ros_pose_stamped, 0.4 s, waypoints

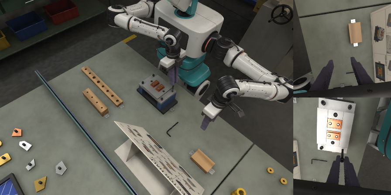R 258 145 178, 0 18 -98, -100 0 0, 12. L 329 418 191, 0 0 -100, 100 0 0, 53. Base. Camera 820 542 983, -39 -42 -82, -74 67 1
right_pose: {position: {x: 0.2584, y: 0.1446, z: 0.1780}, orientation: {x: -0.705, y: 0.703, z: 0.065, w: 0.063}}
right_gripper: {position: 0.0121}
left_pose: {position: {x: 0.3295, y: 0.4179, z: 0.1907}, orientation: {x: 0.706, y: 0.708, z: 0.001, w: 0.000}}
left_gripper: {position: 0.0529}
base: {forward: 0.0000, left: 0.0000, turn_left: 0.000}

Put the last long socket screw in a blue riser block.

right_pose: {position: {x: 0.2582, y: 0.1446, z: 0.1676}, orientation: {x: -0.705, y: 0.703, z: 0.066, w: 0.063}}
right_gripper: {position: 0.0000}
left_pose: {position: {x: 0.3298, y: 0.4179, z: 0.1907}, orientation: {x: 0.706, y: 0.708, z: 0.001, w: 0.001}}
